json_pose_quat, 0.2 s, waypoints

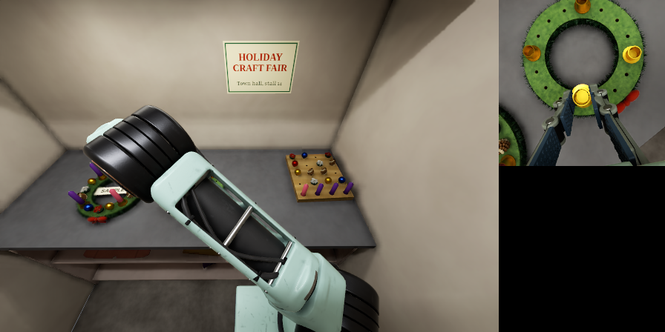R 451 448 135, 30 -15 -94, -45 -89 0, 26. Base. Camera 1 135 727, 70 0 -72, -1 -100 0
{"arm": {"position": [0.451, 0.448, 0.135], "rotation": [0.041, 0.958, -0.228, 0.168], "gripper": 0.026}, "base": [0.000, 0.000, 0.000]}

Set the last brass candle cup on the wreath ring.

{"arm": {"position": [0.445, 0.474, 0.135], "rotation": [0.037, 0.959, -0.227, 0.168], "gripper": 0.018}}
